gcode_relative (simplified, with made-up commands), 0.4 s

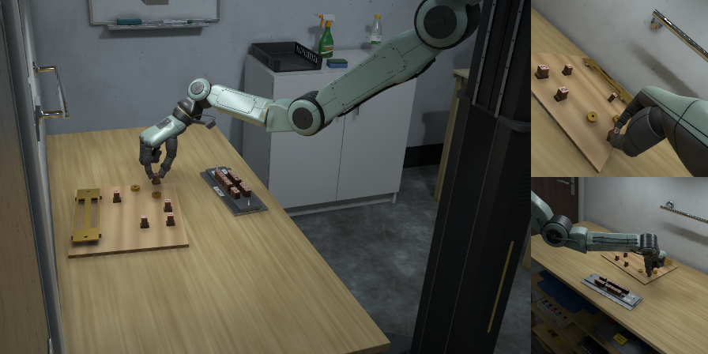R 673 -404 56, 14 4 -99, 96 24 14, 1, tips 20 41 148, 22 70 150, 8 52 85, -13 48 75. Base. Camera 795 1110 774, -26 -86 -43, -96 26 4

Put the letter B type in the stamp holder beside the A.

G91 G1 X-60.3 Y-9.0 Z33.5 A2.7 B-0.4 C-1.9 S0.1
M100 (middle) 0.0 -0.2 -3.7
M100 (ring) 0.0 0.0 -2.5
